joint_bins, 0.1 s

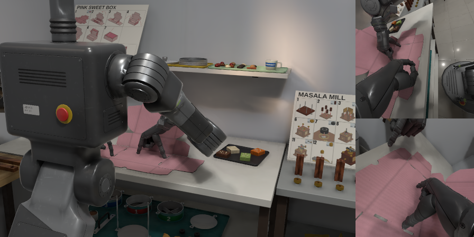R joints 46 19 -54 78 73 -68 -51, 469 -14 12, 4 0 -100, 1 100 1, 74, tips 15 -14 122, 15 105 124, 6 44 74, -10 40 66, -21 39 59. L joints 35 57 -59 129 61 -61 9, 292 134 57, -17 1 -99, -55 83 10, 0, tips 32 -78 94, 28 -109 122, 5 -40 64, -10 -37 59, -22 -38 54. Torso joints 372. Base. Camera -773 -611 536, 90 35 -26, 37 -93 2

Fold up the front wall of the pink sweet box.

128 128 128 128 128 128 128 185 128 128 128 128 128 128 128 128 128 128 128 128 128 128 128 128 112 123 125 117 120 137 1 128 128 128 128 128 128 128 128 128 128 128 128 128 128 128 128 128 128 128
